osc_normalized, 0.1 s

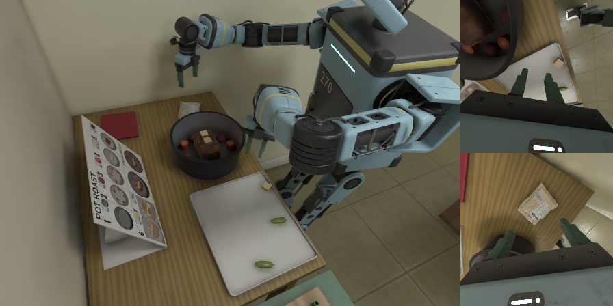R 559 -308 178, 0 0 -100, -60 -80 0, 92. L 350 98 141, 12 18 -98, -90 43 -3, 34. Base. Camera 579 716 808, -16 -67 -72, -99 14 8

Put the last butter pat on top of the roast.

[0.000, 0.000, 0.000, 0.000, 0.000, 0.000, -0.68, -0.081, 0.081, -0.081, 0.050, -0.029, -0.117, 0.38, 0.000, 0.000, 0.000]
